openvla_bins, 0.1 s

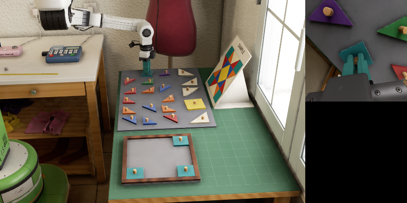R -30 -167 2032, 3 86 51, -32 49 -81, 10. Base. Camera 1652, -3 -86 -51

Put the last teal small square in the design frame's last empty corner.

128 123 124 128 128 128 1 128 128 128
